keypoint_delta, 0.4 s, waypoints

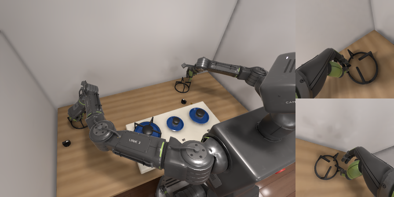R 328 698 835, 0 100 0, 2 0 100, 26, tips 15 26 124, 24 67 126, 6 67 125, -10 40 66, -22 39 60. L -370 729 489, 0 100 0, 89 0 45, 0, tips 15 -39 124, 24 -54 126, 6 -54 125, -9 -40 58, -21 -40 52. Base. Camera 799, 3 74 67, 100 -3 0

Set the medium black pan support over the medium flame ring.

R500500500500500495500500504t500500500i500500500m500500500r500499500l500500500 L536472518499501498497500502t507456471i494525486m498523486r499499499l500498498 B500500500
